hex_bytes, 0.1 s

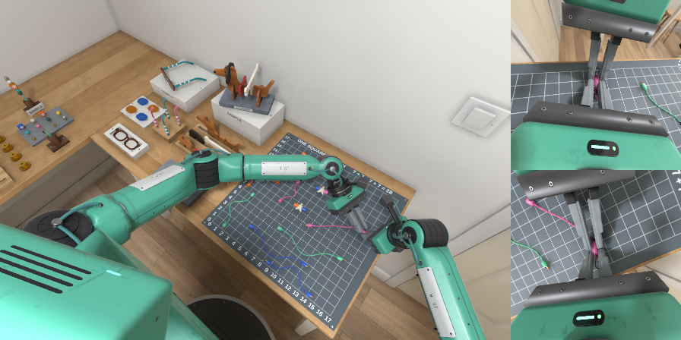R 314 810 300, -25 91 34, 81 0 59, 11. L 297 808 325, 48 57 -67, -81 -1 -58, 9. Base. Camera 1637, -2 83 55, 100 3 0

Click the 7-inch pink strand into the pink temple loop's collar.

7F68088178007EB803FFF7DE7FB7F98007DE7FBFFF800800800
